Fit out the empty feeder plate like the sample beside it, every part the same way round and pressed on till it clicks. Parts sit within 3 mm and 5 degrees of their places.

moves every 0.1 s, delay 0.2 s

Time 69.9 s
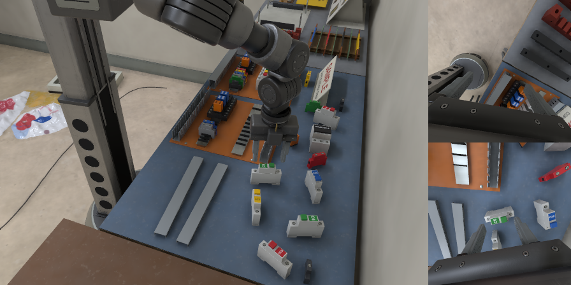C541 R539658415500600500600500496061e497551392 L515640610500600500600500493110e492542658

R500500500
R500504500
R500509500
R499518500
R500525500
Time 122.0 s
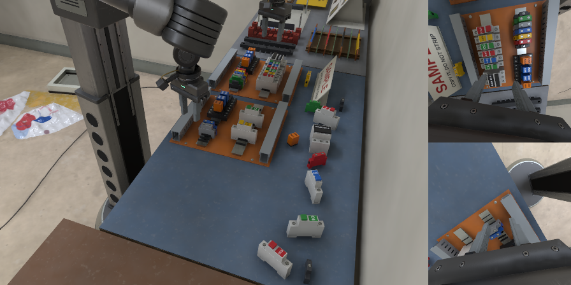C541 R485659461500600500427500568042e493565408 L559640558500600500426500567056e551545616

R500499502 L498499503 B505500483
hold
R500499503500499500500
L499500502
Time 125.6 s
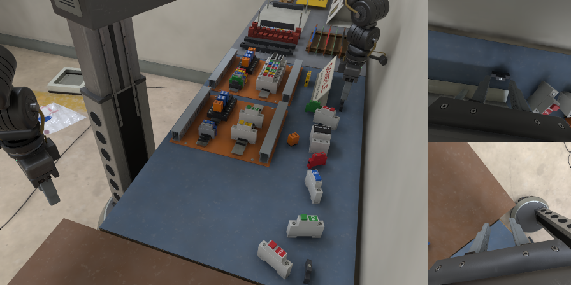C541 R418640369500600500432500573042e365544359 L618667506500600500460500408040e580565542

L499518500500495500471
L500511499
hold
hold
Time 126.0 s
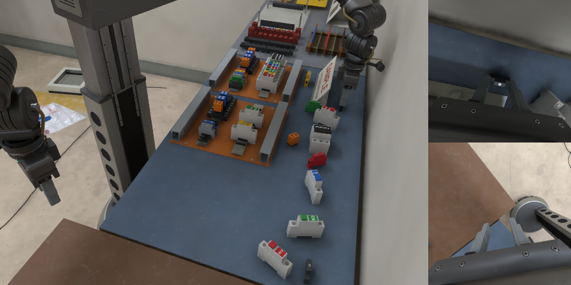C541 R418640369500600500432500573042e365544359 L617674506500600500468500405039e579570540

hold
hold
L500497500
L499486500
L498471500500501500500
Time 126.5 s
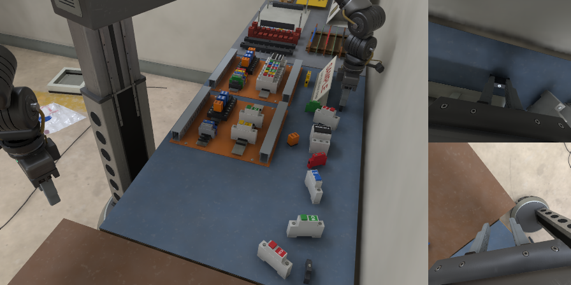C541 R418640369500600500432500573042e365544359 L617675506500600500468500405022e579571539

L491453499500504500500e510467524
L481443496500507500500e509462528
L466446493500513501500e505465530
L454458490500518501500e503475522
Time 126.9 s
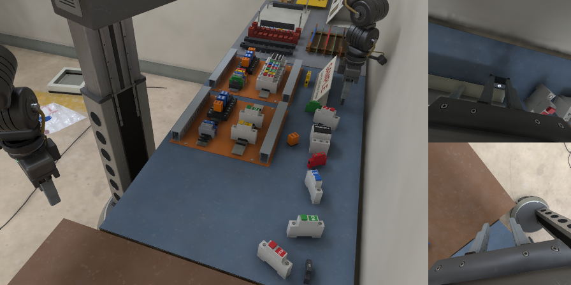C541 R418640369500600500432500573042e365544359 L616665506501600500466500406022e581564545

L439476487500524501500
L428490484500528501500
L420499482501532501500
L416501481501533501500e501503478
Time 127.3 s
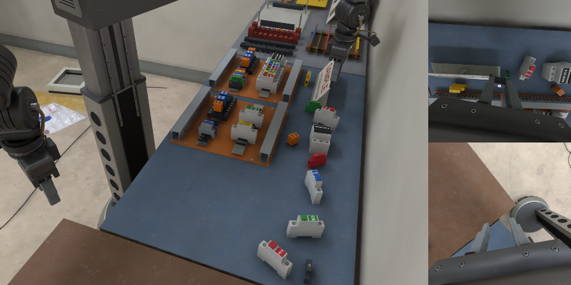C541 R418640369500600500432500573042e365544359 L600647502501600500446500416022e582553554

L413501480500534501500e502496465
L414500481500534501500e500495451
L414501481500534501500e496495436
L414501481501534501500e489503424
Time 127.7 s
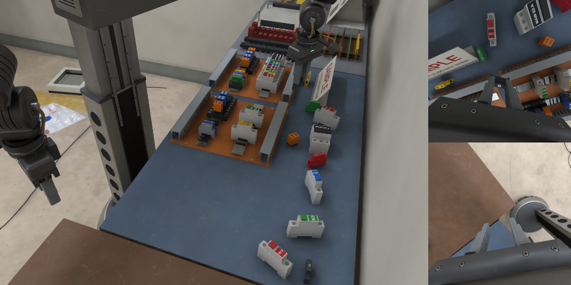C541 R418640369500600500432500573042e365544359 L568647494501600500416501446022e583553547

L414503481501534501500e479503411
L417507482501533500500e468510407
L426520484500530500500e462523419
L435533486500526501500e457539437
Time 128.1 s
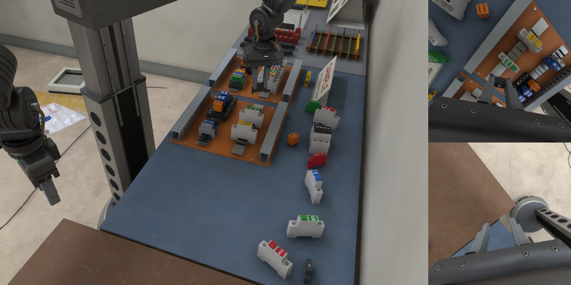C541 R418640369500600500432500573042e365544359 L535647486500600500401500490022e579553519

L450543490500520501500
L463543493499515500500
L479532496499509500500
L489519498
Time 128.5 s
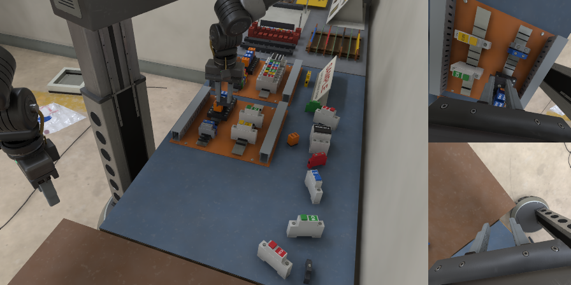C541 R417640369500600500432500573042e365544359 L511656481500600500403500523022e564566492

L496508498500501500500
hold
L500501500
hold
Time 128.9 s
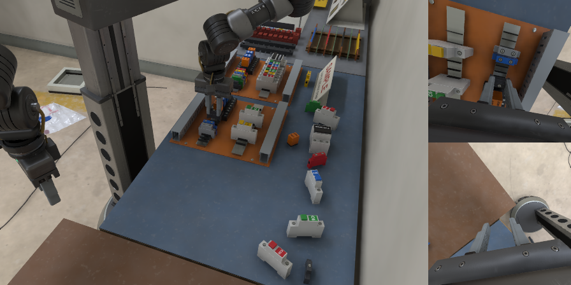C541 R418640369500600500432500573042e365544359 L503668479500600500406500534022e558575489

hold
hold
L500502499
L500505499
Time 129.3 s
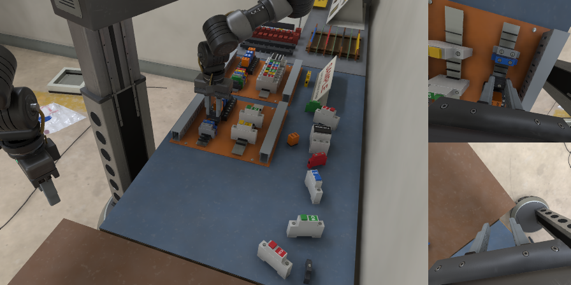C541 R418640369500600500432500573042e365544359 L503668479500600500406500534022e558576489

L500507499
L500507500
L500508500
L500509500
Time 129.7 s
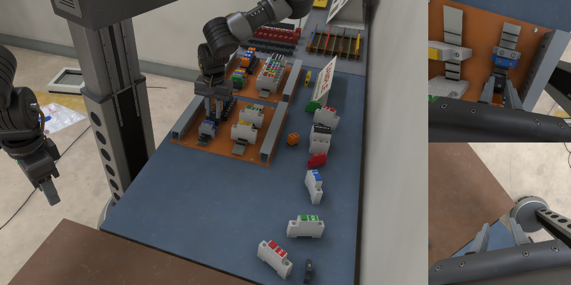C541 R418640369500600500432500573042e365544359 L503670479500600500406500534022e557577490

L500511500
L500512500
L500513501
L501516501
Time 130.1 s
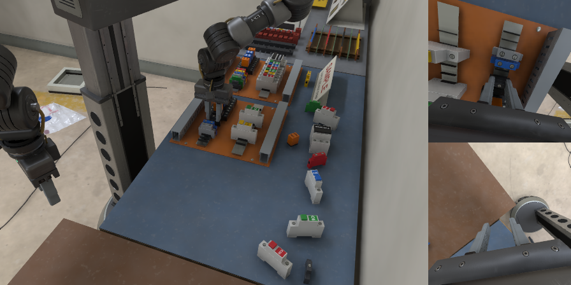C541 R418640369500600500432500573042e365544359 L503673479500600500406500534022e557579491

L501517501
L501515501500500501500
L501506501
L501498501
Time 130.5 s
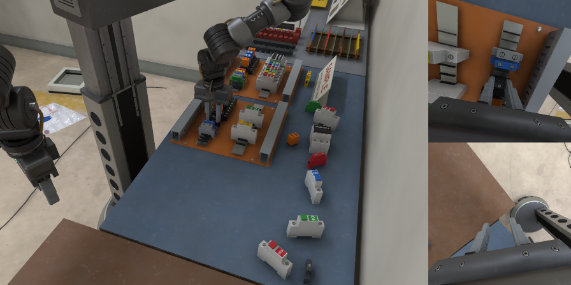C541 R417640370500600500432500573042e365544359 L503674478500600500406500534023e557580492

L501496501
hold
hold
hold
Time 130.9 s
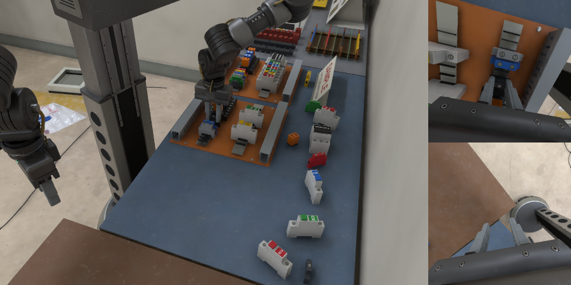C541 R418640369500600500432500573042e364544359 L503674478500600500406500534022e557580492

hold
L500500501
hold
hold
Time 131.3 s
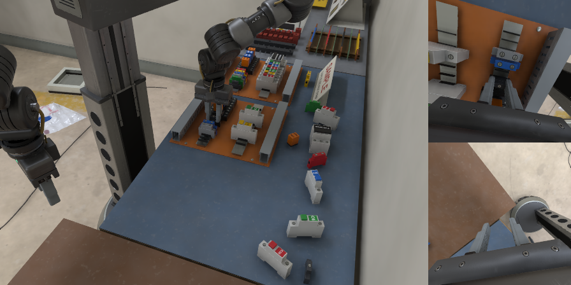C541 R418640369500600500432500573042e364544359 L503674478500600500406500534022e557580492

hold
L500500500
hold
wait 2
L500500500500500500512
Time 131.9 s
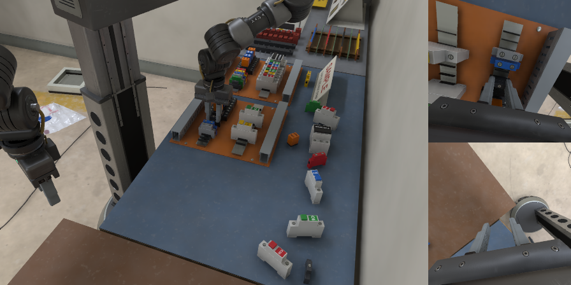C541 R418640369500600500432500573042e365544359 L503674478500600500406500534022e557580492

hold
hold
hold
L500496501
L501483501
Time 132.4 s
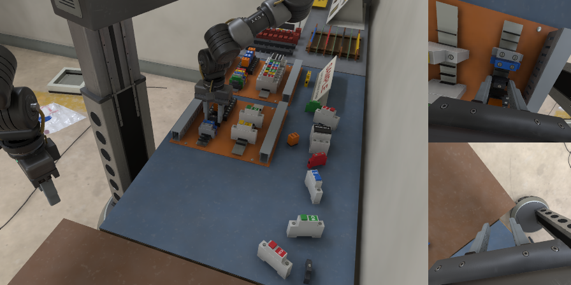C541 R418640369500600500432500573042e365544359 L503674478500600500406500534034e557580492

L503469501500500500517
L510462502
L519466504
L533479507
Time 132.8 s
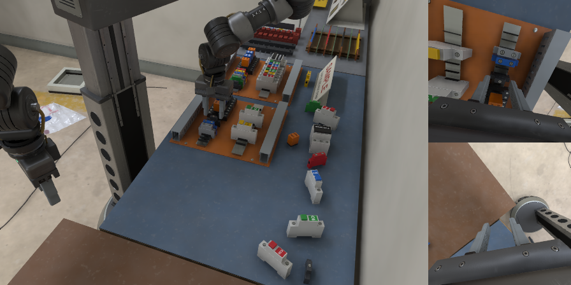C541 R418640369500600500432500573042e365544359 L503668479500600500406500534049e559576490

L546492510
R501499501 L561500514e538483559
L573501516e537480570
L581500518500499500500e532479575
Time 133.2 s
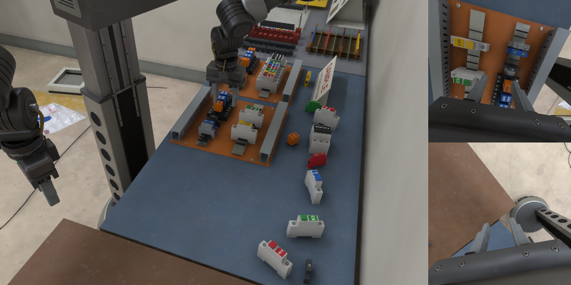C541 R417640369500600500432500573042e365544359 L514658481500600500406500534051e568566499

L584501518e524480572
L584504518
L584506517
L579508517
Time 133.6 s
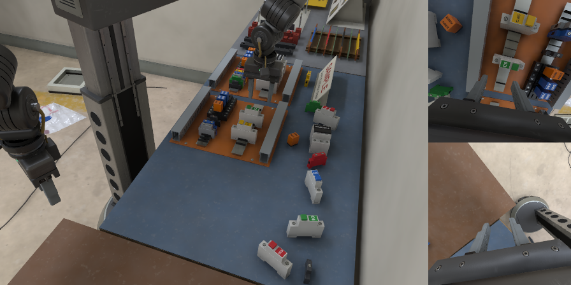C541 R418640369500600500432500573042e365544359 L540659487500600500406500533051e580558526

L571509515
L559510512e501497512
L546509509
L529505505500499499500
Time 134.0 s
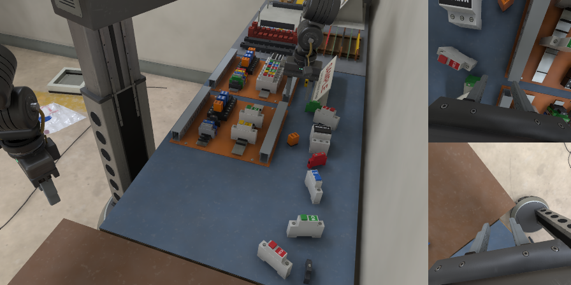C541 R418640369500600500432500573042e365544359 L576662495499600500406499533051e582555543

L516503504
L507501502
L504501501
L502500500
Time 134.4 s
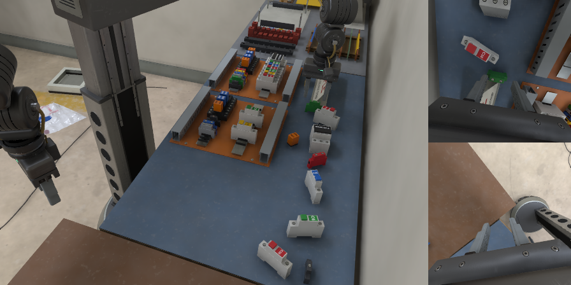C541 R418640369500600500432500573042e364544359 L589664498500600500405500532051e583555544

hold
hold
hold
L500507500
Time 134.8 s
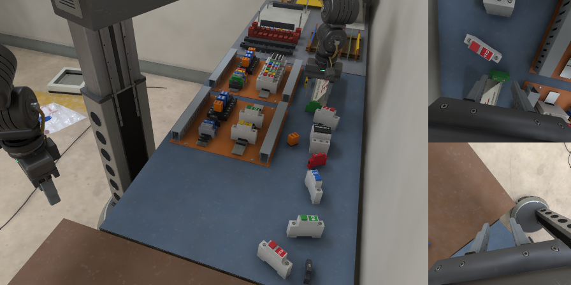C541 R418640369500600500432500573042e365544359 L590664498500600500405500532051e583555544

L500515500
L500520500
L500518501500500500471
L501512500
hold
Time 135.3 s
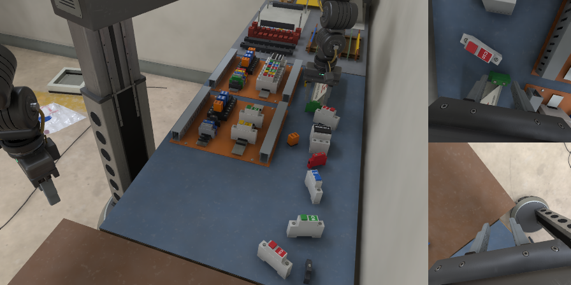C541 R418640369500600500432500573042e365544359 L590669498500600500405500532051e582559543

L500500500
hold
hold
L500498500
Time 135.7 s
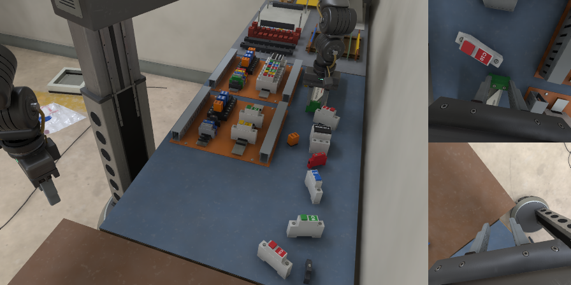C541 R418640369500600500432500573042e365544359 L590672498500600500405500532034e582561542

L499490500
L497479499
L490461496
L480449493e504468508
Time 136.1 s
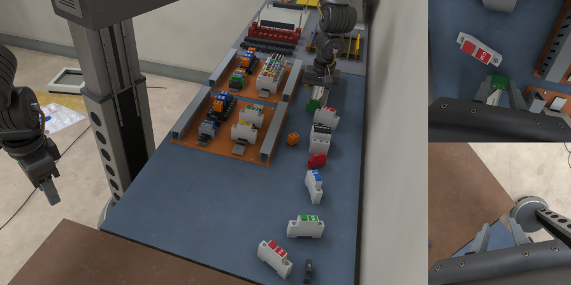C541 R418640369500600500432500573042e365544359 L590670498500600500405500532034e582560543

L467453487e503472499
L455468483e501483487
L441486477e499498472
L431494472e497505460
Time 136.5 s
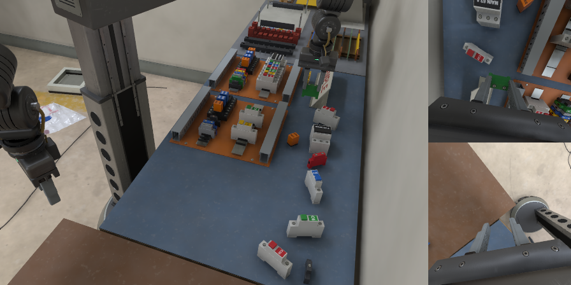C541 R418640370500600500432500573042e365544359 L583654495501600499405501532034e583549545

L423500471500501501500e493510448
L421500469e487511437
L418500469e480514429
L418500469e472513423
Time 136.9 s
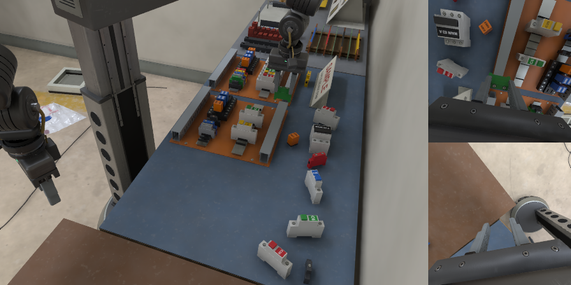C541 R418640369500600500432500573042e365544359 L554650483500600500406500533034e582550531

L419499469500501500500
L422500470e454507420
L430500473e451499428
L439502477500500501500e453498442
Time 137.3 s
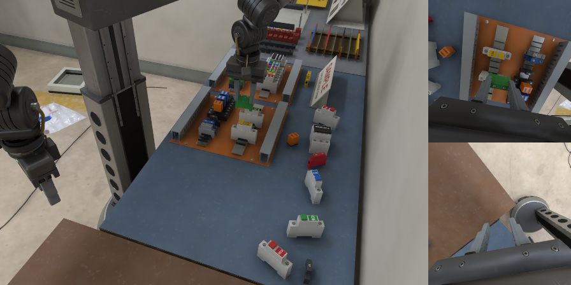C541 R418640369500600500432500573042e365544359 L522650471500600500406501534034e572555502

L453509482e461509461
L466516487
L481518493
L491514497
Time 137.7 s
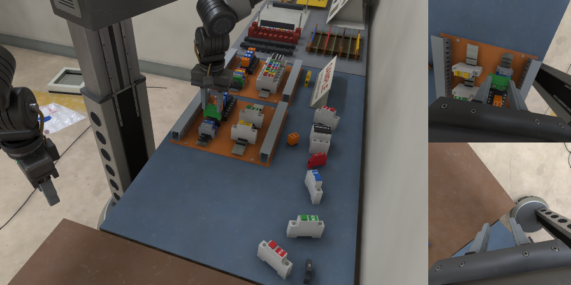C541 R417640369500600500432500573042e365544359 L500652462500600500406500534034e554556478

L497508499
L499504500
hold
hold
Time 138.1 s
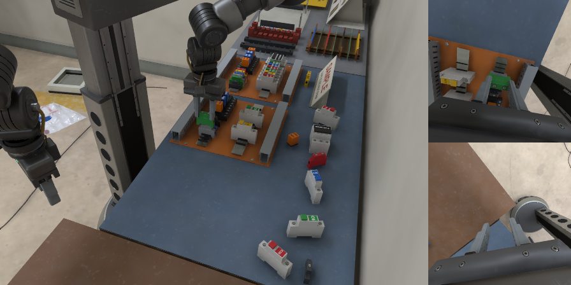C541 R418640369500600500432500573042e365544359 L496657460500600500406500534034e549562474

L500500500
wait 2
L500504500
L499508500
L500514500
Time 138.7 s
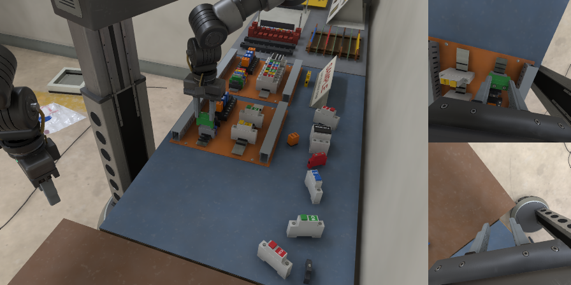C541 R418640369500600500432500573042e365544359 L496658460500600500406500534034e549562475

L500517500
L500519501
L500517501
L500513500
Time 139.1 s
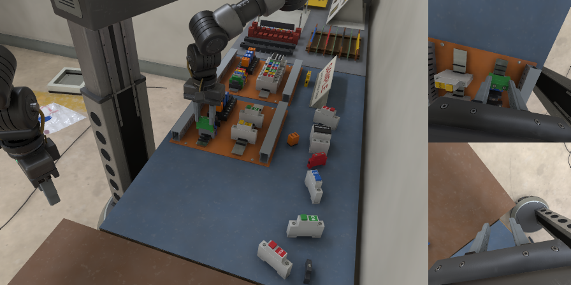C541 R418640369500600500432500573042e365544359 L496663460500600500406500534034e549566475

L500510500
L500508500
L500509501
L501511500
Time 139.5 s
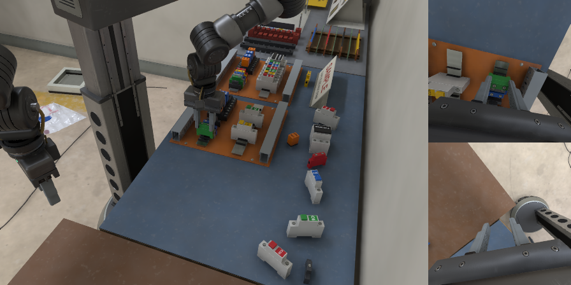C541 R418640369500600500432500573042e365544359 L496668460500600500406500534034e548571476

L501512500
L500513500
L500516501e496509501
L500517501
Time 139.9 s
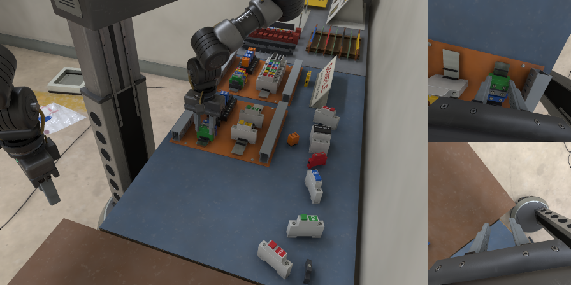C541 R418640369500600500432500573042e365544359 L496671460500600500406500534034e547573477

L500515501500500500500
L500507501
L500498501
L500497501
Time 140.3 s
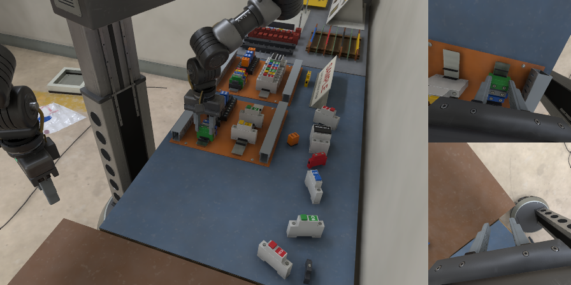C541 R417640370500600500432500573042e365544359 L496671460500600500406501534034e547572477

L500496501
hold
hold
hold
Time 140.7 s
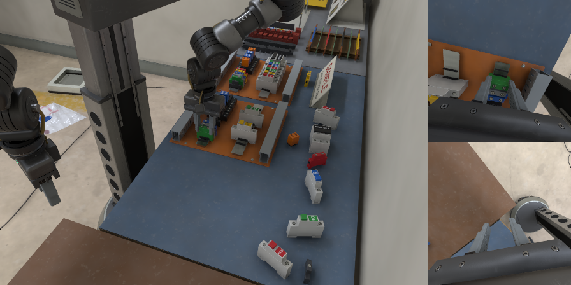C541 R418640369500600500432500573042e365544359 L496671460500600500406500534034e547573477

L500500501500500500500
hold
hold
hold
L500500500
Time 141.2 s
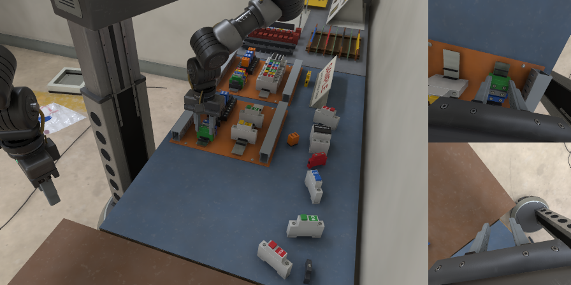C541 R418640369500600500432500573042e365544359 L496671460500600499406500534034e547573477

hold
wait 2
L500500500500500500512
hold
hold
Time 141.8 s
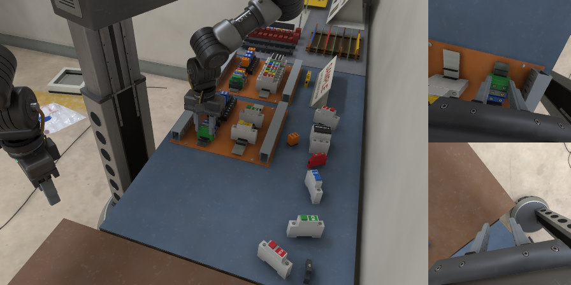C541 R418640369500600500432500573042e365544359 L496671460500600500406500534034e547573477

hold
L500499501
L500494501
L501486501
L503473502500499500500
